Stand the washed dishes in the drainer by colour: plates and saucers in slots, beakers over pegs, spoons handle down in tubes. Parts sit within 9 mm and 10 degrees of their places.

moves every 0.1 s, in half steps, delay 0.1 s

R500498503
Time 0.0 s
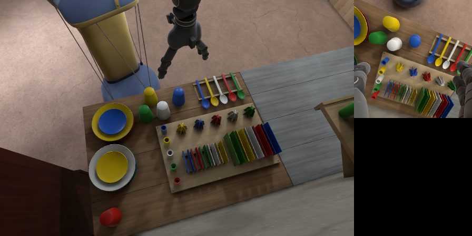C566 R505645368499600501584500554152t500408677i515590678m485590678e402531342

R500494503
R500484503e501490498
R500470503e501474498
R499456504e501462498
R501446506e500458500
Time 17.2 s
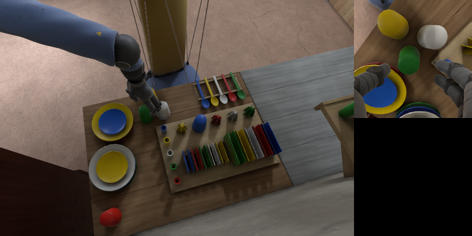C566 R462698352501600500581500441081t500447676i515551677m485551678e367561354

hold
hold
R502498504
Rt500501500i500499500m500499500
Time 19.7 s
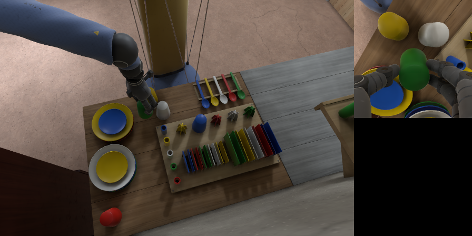C566 R463689352501600500575499433046t500465676i515533678m485536678e366556355

R544366503e516430497
R556372504e533430490
R568378505e545428485
R578384503e557430482
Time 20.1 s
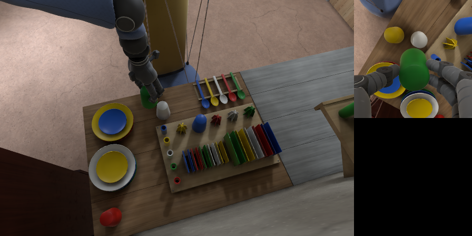C566 R474662353500600500574500433046t500465676i515533678m485536678e372540353

R592392506e572432477
R600400507e582436475
R610412507500500500500e590440476
R616422506e600448477
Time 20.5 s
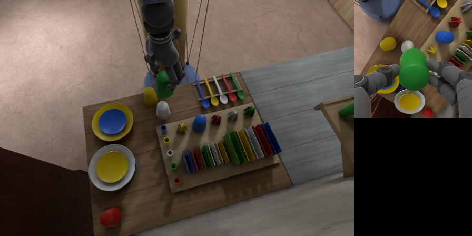C566 R494642353500600500574500433046t500465676i515533678m485536678e391526348

R624434506e610458475
R628446507e616466478
R632460507e620476480
R636472507e623482484
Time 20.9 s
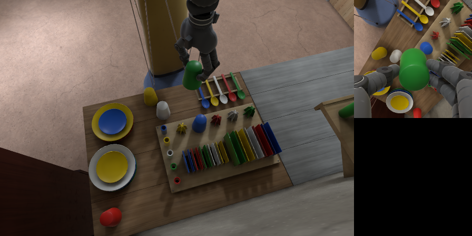C566 R521630354499600500574500433046t500465676i515533678m485536678e417517343

R638486507500500498500e625494486
R638500509e627502490
R634518509e627516492
R632534507e627528494
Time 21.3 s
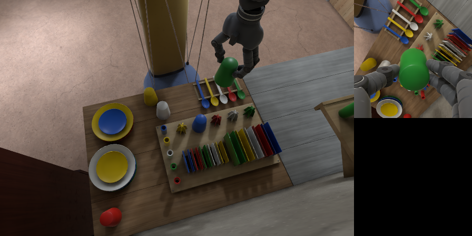C566 R550630355499600500574501433046t500465676i515533678m485536678e446516341

R624552506e624526502
R616568508e620534506
R604584507e608554503
R592600506e596574500
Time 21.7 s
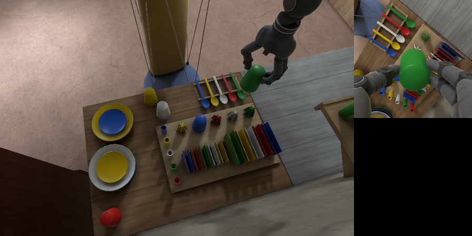C566 R575644357499600500574501433046t500465676i515533678m485536678e473523343

R574614503e582584499
R558622504e568590499
R542626503500500498500e552592497
R528628504e542592499
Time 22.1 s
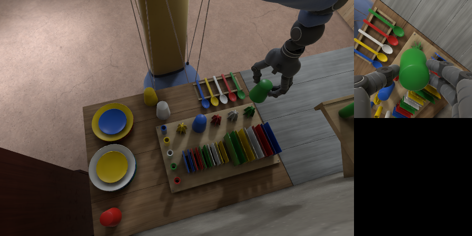C566 R588669357499600501574501433046t500465676i515533678m485536678e489540343

R514612503e526582498
R504582502e512562497
R500546500e506536498
R498518502
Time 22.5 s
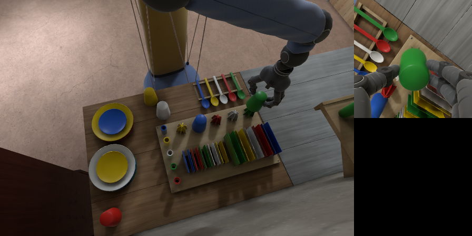C566 R591687357500600501575501433046t500465676i515533678m485536678e494552343

hold
hold
hold
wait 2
R500500502
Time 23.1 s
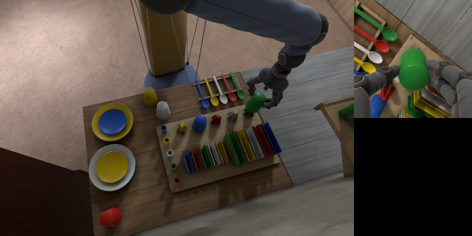C566 R590688357500600500575500433046t500465676i515533678m485536678e493552343

hold
R500498502
hold
hold
R508524507
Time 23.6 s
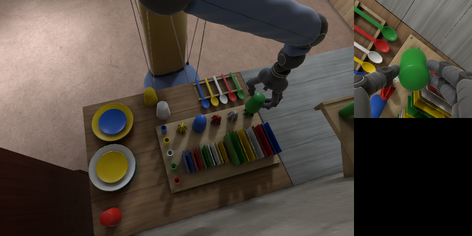C566 R590688357500600500575500433046t500465676i515533678m485536678e493553343

R511550509
R509570509
R506572504e520552503
R502562504e514544505
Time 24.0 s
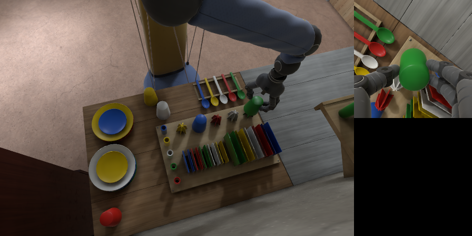C566 R592701358500600501575501433046t500465676i515533678m485536678e497562344

R500544504e512532503
R500520502e504522500
R500504502e500510500
hold
